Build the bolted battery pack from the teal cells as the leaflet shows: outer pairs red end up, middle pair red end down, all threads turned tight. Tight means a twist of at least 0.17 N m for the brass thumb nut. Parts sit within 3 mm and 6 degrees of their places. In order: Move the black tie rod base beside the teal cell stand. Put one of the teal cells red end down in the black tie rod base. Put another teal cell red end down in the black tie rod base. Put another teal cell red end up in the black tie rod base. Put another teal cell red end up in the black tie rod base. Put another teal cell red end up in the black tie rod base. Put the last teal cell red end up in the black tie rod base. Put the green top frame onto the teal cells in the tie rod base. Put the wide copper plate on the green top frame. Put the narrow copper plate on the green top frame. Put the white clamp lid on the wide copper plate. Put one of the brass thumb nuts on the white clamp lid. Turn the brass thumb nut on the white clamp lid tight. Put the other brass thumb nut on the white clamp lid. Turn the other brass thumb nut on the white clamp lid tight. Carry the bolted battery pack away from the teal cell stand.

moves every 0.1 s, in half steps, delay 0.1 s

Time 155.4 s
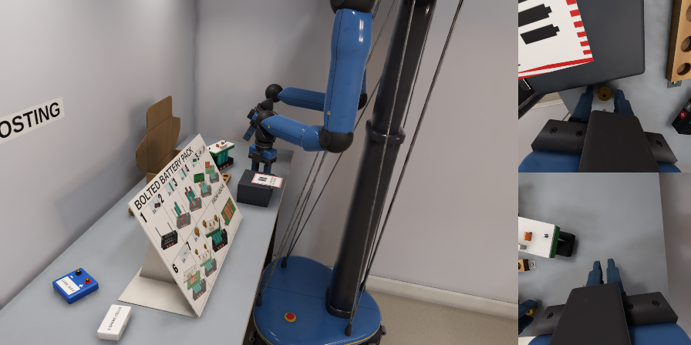C526 R498641626458590506514500599013e602583611 L515659564500600500418501557040e563586502

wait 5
L500500500500500500480
hold
hold
hold
hold
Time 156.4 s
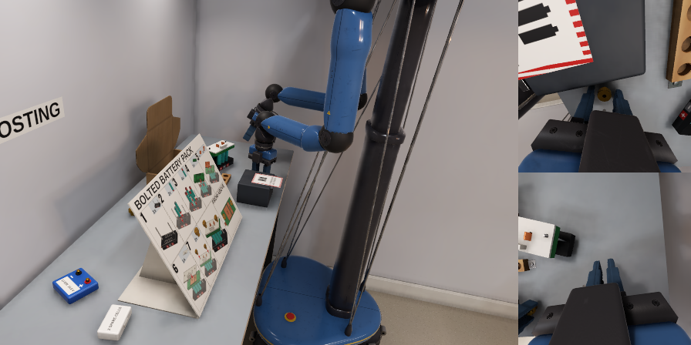C526 R498641626458590506514500599013e602583611 L515659564500600500418501557029e563586502

hold
L500494500
L500484500500500500495
L495470503502496502500
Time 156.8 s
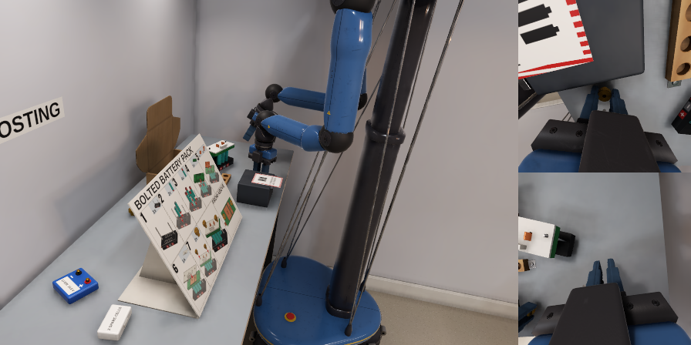C526 R498641626458590506514500599013e602583611 L515658564500600500418500557024e563586502

L483452508505488503500
L464438514507476505500
L446430524509464506500
L427432530511454506500
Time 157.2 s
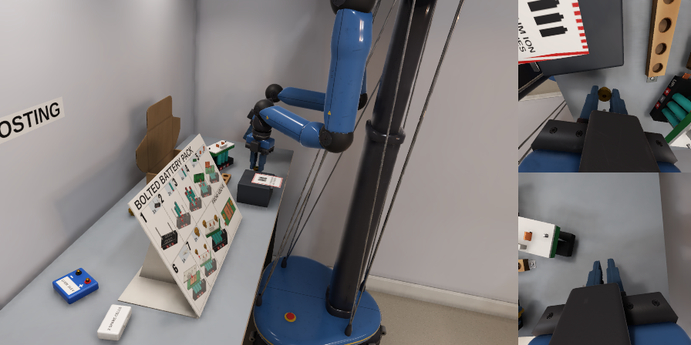C526 R499641626458590506514500599013e602583611 L510647566497600504411496545024e563586502

L413440534511446506500
L407448536509442502500
L407454536506440499500
L409462535501440496500
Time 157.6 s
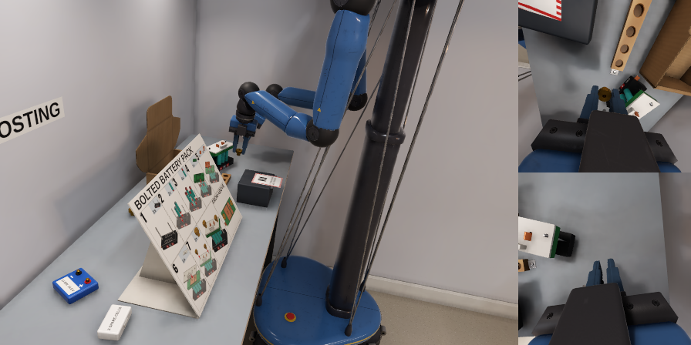C526 R498641626458590506514500599013e602583611 L491634573492599509400491505024e555586512

L409472533498440492500
L416482530496442491500
L428492527494450489500
L443502522492460489500
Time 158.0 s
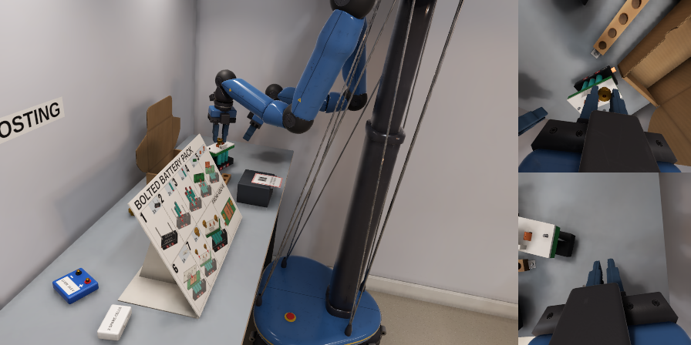C526 R498641626458590506514500599013e602583611 L472629580495600504408497461024e537582526

L460510514494472493500
L479512506497484496500
L492510502
L500506500
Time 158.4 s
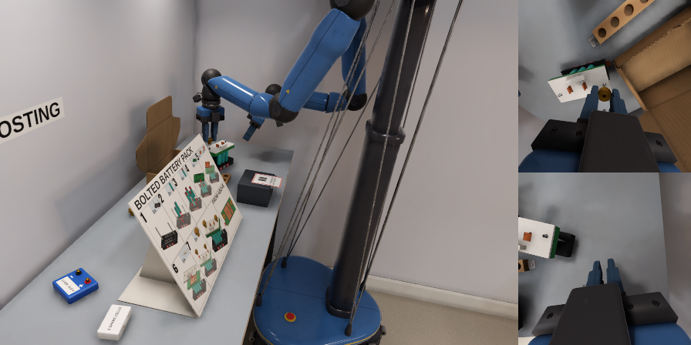C526 R498642626458590506514500599013e602583611 L464631583500600500417500445024e527577533

hold
hold
hold
hold
hold
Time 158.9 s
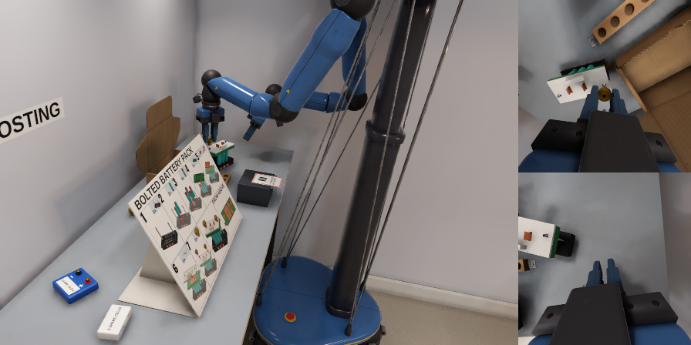C526 R498641626458590506514500599013e602583611 L464632583500600500416500445024e527577533

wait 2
L500500500
L500504500
L502506500
L502508500
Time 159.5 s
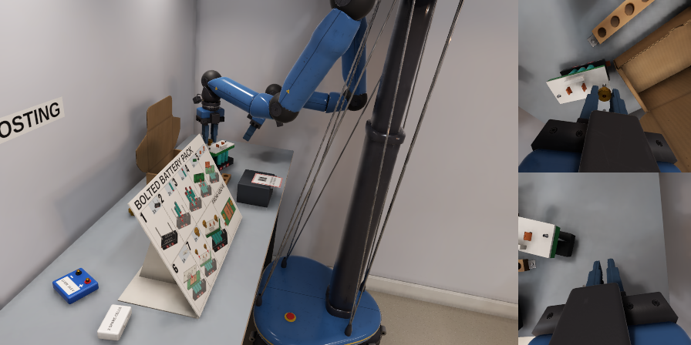C526 R498641626458590506514500599013e602583611 L464632583500600500416500445024e526577533

L502510500
L500510500
L500510500
L500508500
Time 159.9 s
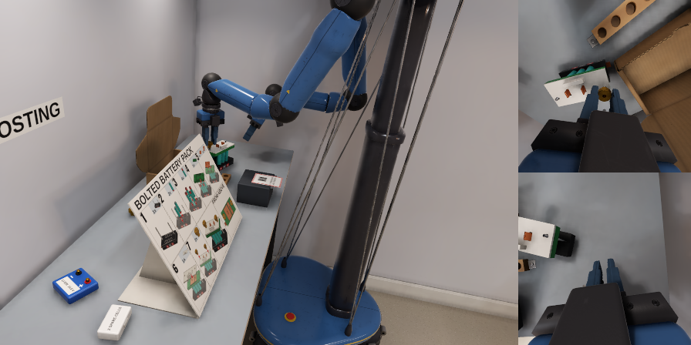C526 R498641626458590506514500599013e602583611 L464635583500600500416500445024e527577533

hold
hold
hold
L498500500500548500500
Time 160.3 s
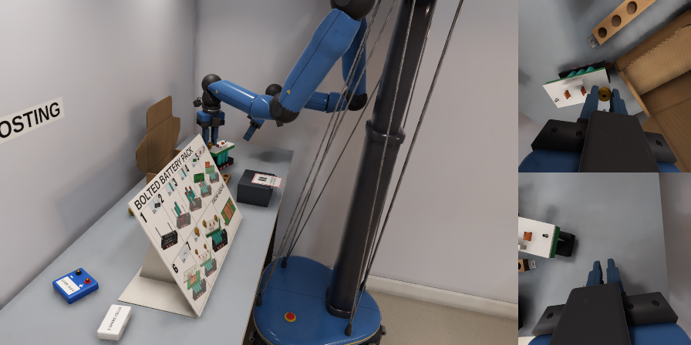C526 R499641626458590506514500599013e602583611 L464635583500600500416500445024e527577533

L498502500500596500500
L500502500500610500500
L500502500500612502500
L498502500500614500500
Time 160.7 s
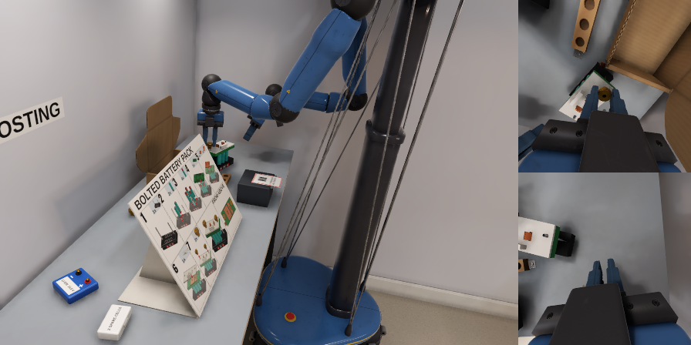C526 R499641626458590506514500599013e602583611 L464635583500600500400500509024e527577533

L498502500500614500500
L498502500500612500500
L498502500500612502500
L498502500500612502500
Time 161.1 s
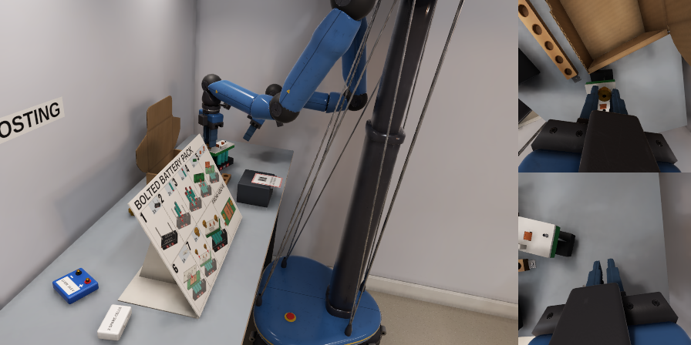C526 R499641626458590506514500599013e602583611 L464635583500600500442500581024e527577533

L498502500500612500500
L498502500500614500500
L498502500500614500500
L498502500500614500500
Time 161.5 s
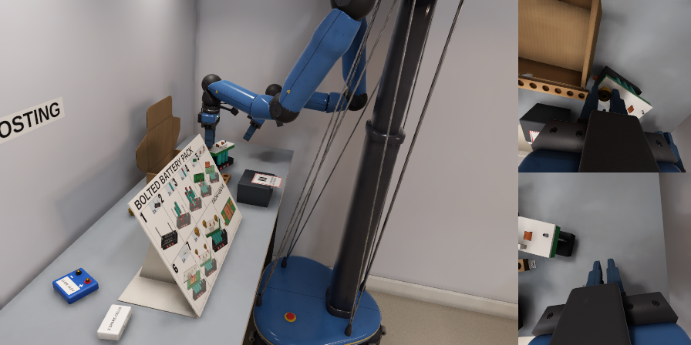C526 R499641626458590506514500599013e602583611 L464635583500600500523500597024e527577533

L498502500500612500500
L498502500500612502500
L498502500500612502500
L498502500500614502500
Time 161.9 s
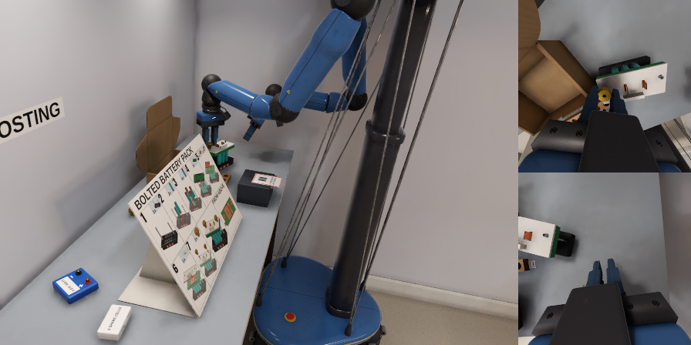C526 R499641626458590506514500599013e602583611 L464635583500600500589500546024e527577533

L498502502500614500500
L498502502500612500500
L498502502500612502500
R500500500 L500502502500614502500
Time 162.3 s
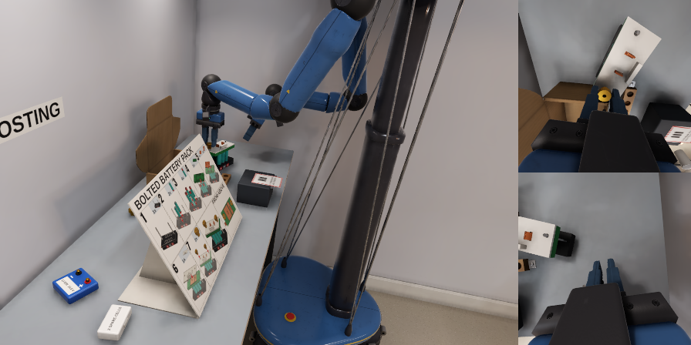C526 R499641626458590506514500599013e602583611 L464635583501600500593500464024e527577533

L500502502500614502500
L498502502500612500500
L498502502500612500500
L500502500500614500500
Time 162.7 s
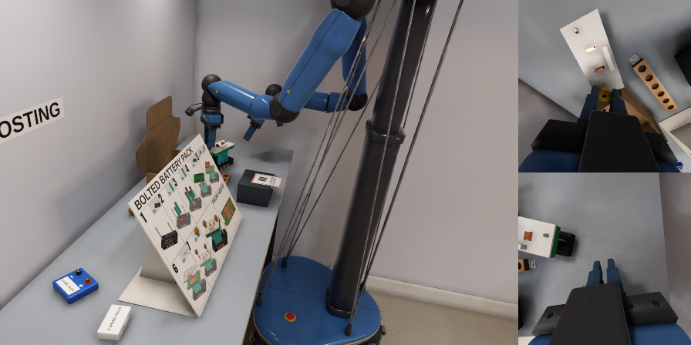C526 R499641626458590506514500599013e602583611 L464636583500600500534500406024e527577533

L500502500500606502500
L500502500500566500500
L500502500500524500500
hold
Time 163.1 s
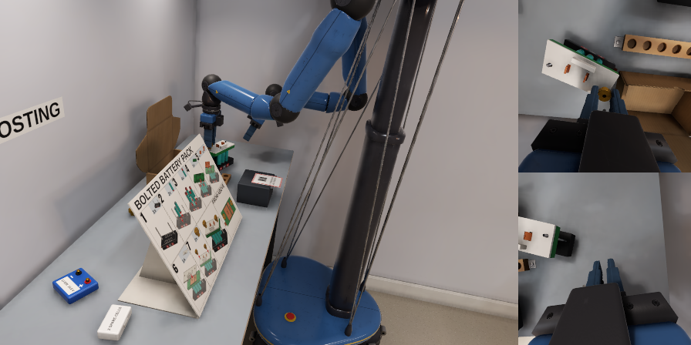C526 R499641626458590506514500599013e602583611 L464636583500600500473500404024e527577533

hold
L500502500500498500510
L500502500500498500507
hold
L500502500500500500500
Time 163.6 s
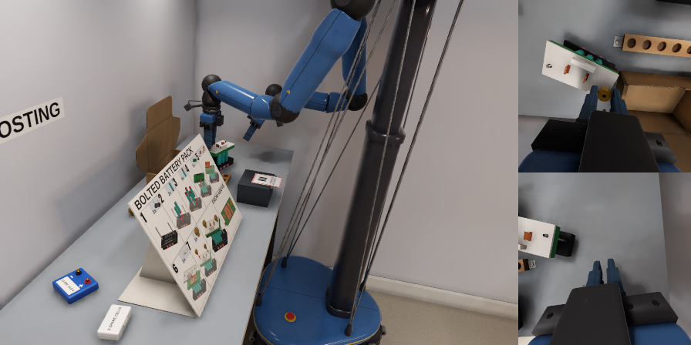C526 R499641626458590506514500599013e602583611 L464636583500600500473500404026e527577533

L500500500500492500500
L500498500500452500500
L500498500500412500500
L500500500500392500500
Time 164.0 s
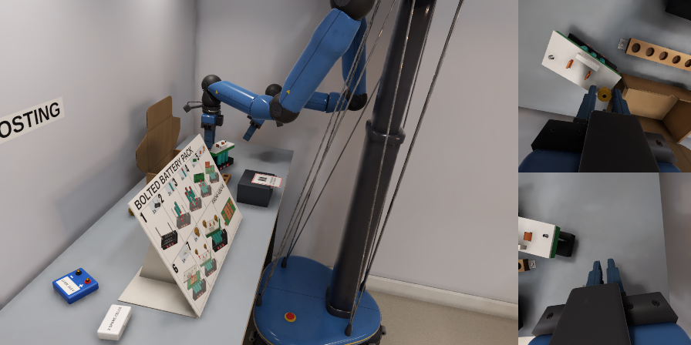C526 R498641626458590506514500599013e602583611 L464636583500600500497500400031e527577533

L500500500500388500500
L500500500500388500500
L500500500500388500500
L500500500500390500500
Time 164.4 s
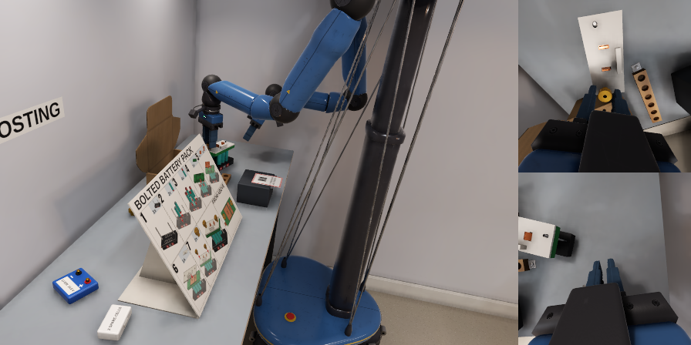C526 R498641626458590506514500599013e602583611 L464636583500600500573500431031e527577533

L500498500500390500500
L502498500500388500500
L502500500500388500500
L500500500500388500500
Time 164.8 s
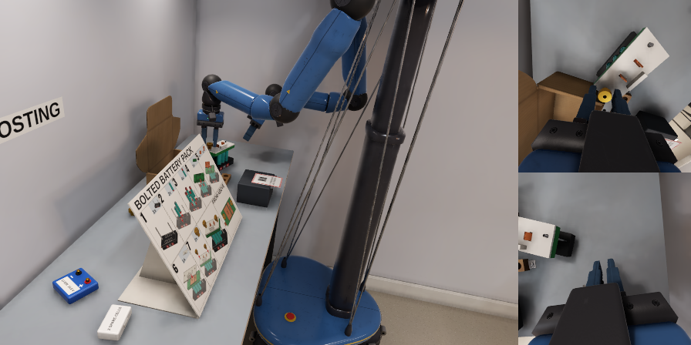C526 R499641626458590506514500599013e602583611 L464636583500600500600500509031e527577533

L500500500500388500500
L500500500500388500500
L500500500502390500500
L500498500502390500500
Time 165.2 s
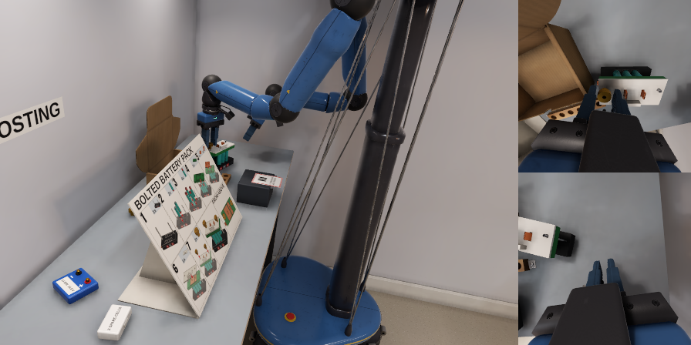C526 R499641626458590506514500599013e602583611 L464636583500600500559500580031e527577533

L500500500500388500500
L500500500500388500500
L500500500500390500500
L500500500500388500500
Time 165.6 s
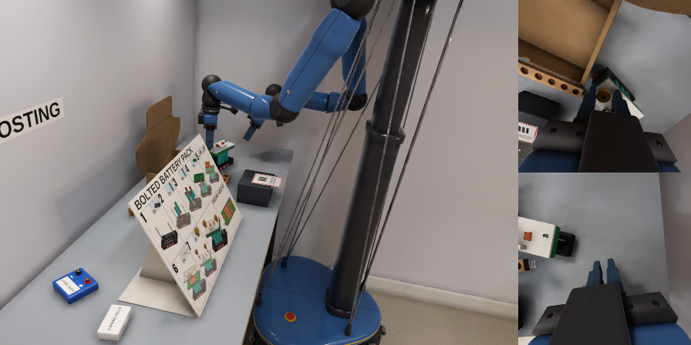C526 R499641626458590506514500599013e602583611 L464636583500600500480500598031e527577533

L500498500500388500500
L502498500500390500500
L500500500502388500500
L500500500502388500500
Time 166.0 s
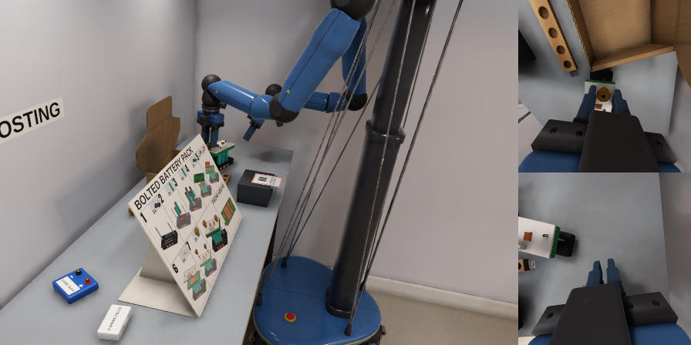C526 R499641626458590506514500599013e602583611 L464636583500600500413500550031e527577533

L500500500500390500500
L500500500500390500500
L500500500500396500500
L502500500500434500500
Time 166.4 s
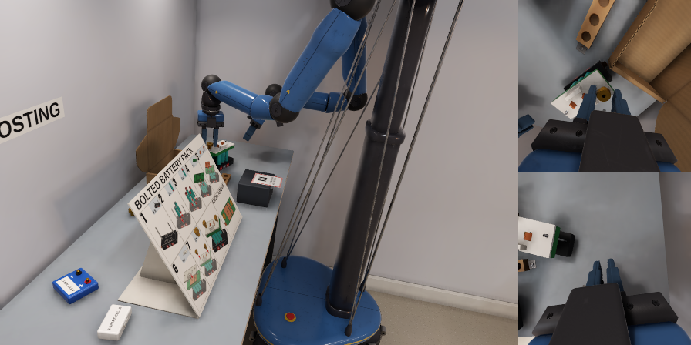C526 R499641626458590506514500599013e602583611 L464636583500600500405500469031e527577533

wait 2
L500498500500500500500
hold
L500500500500500500490
L500500500
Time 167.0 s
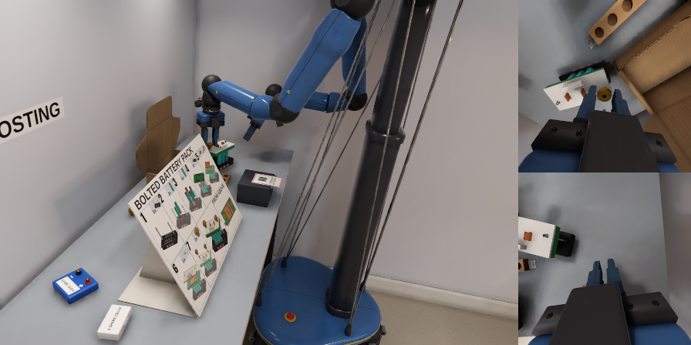C526 R499641626458590506514500599013e602583611 L464636583500600500413500451031e527577533

hold
hold
hold
hold
L500500498500508500500
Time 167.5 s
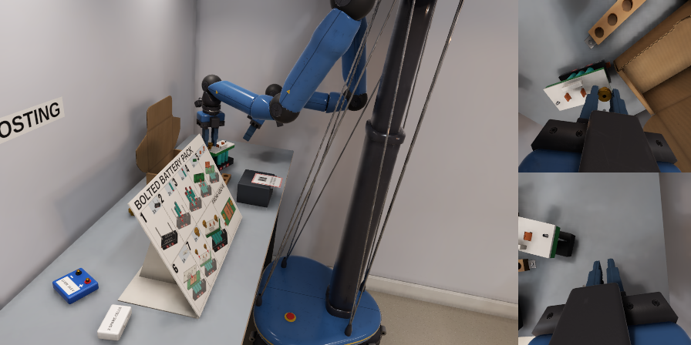C526 R499641626458590506514500599013e602583611 L464636583500600500413500451024e527577533

L500500498500548500496
L500500498500588500500
L500500498500606500500
L498500498500610500500
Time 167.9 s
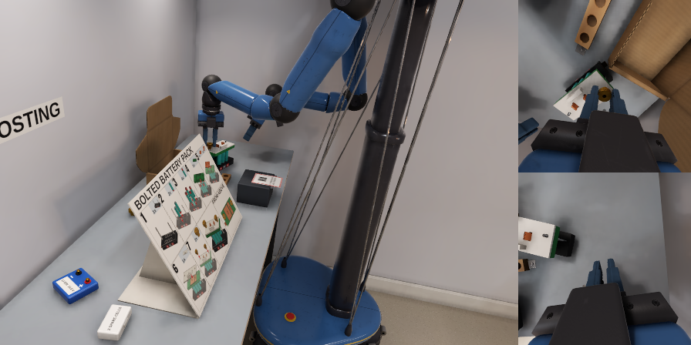C526 R499641626458590506514500599013e602583611 L464636583500600500400500494024e527577533

L498500498500612500500
L498500498500612500500
L498500500500612502500
L498500500500612502500
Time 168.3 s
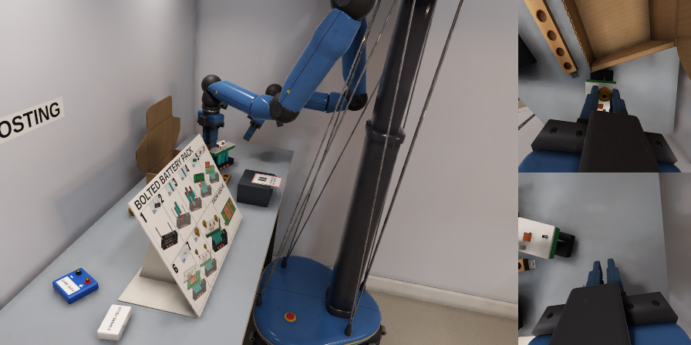C526 R499641626458590506514500599013e602583611 L464636583501600500429500571024e527577533

L498500500500612500500
L498500500500612500500
L498500500500610502500
L498500500500612502500
